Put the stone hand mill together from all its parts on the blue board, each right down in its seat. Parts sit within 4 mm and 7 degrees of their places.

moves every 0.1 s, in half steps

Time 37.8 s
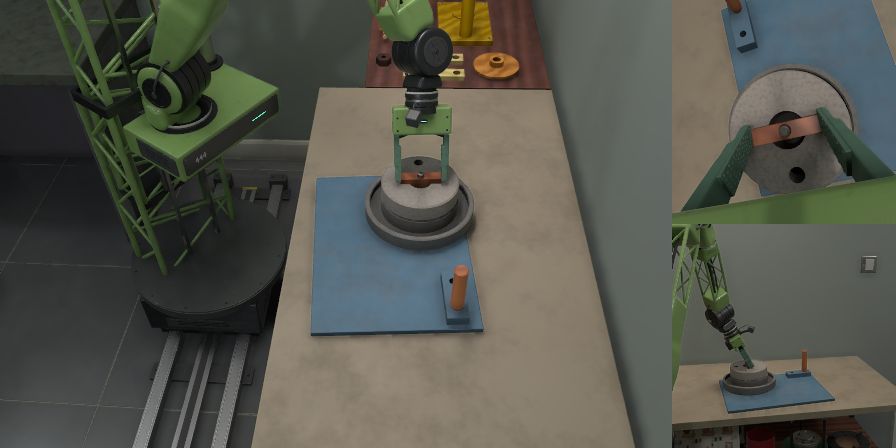C545 R526724494499588452400500503079e468573552

R502500499
hold
R500498500
R498486501
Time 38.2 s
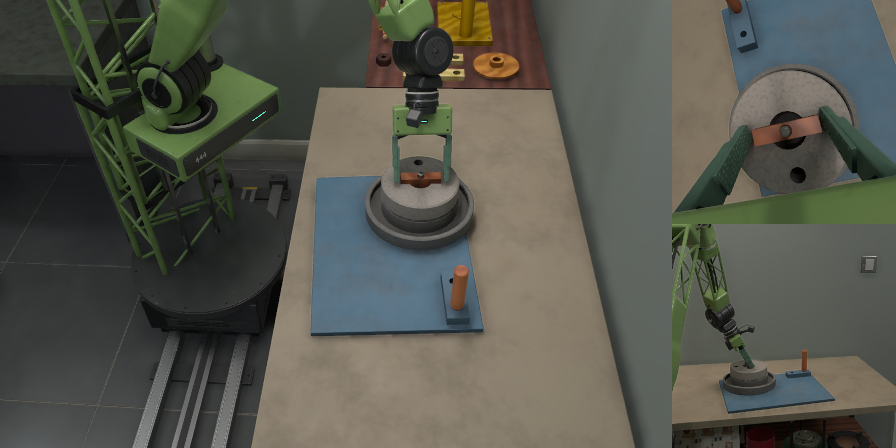C545 R526724494499588452400500503087e468573552

R502474486
R508466454501496497500
R515468421500492496500
R517474403500490496500
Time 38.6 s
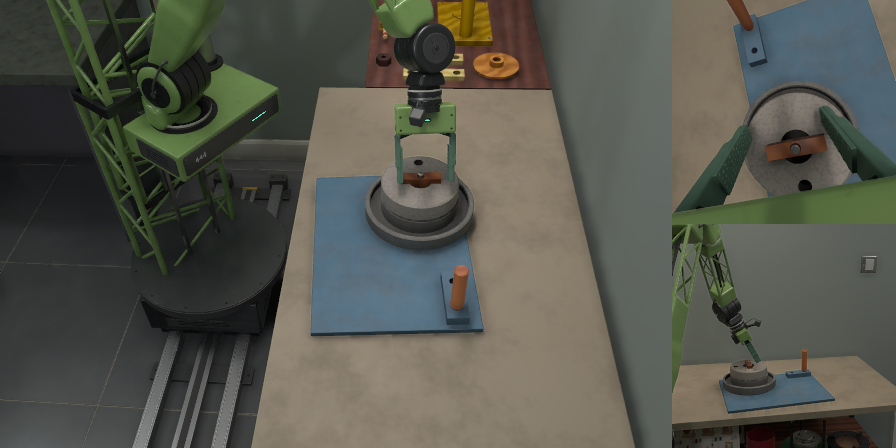C545 R528718485502588453400502500087e464571549

R520484396499490498500
R520488392497488499500
R519492393497486499500
R519494393497484499500
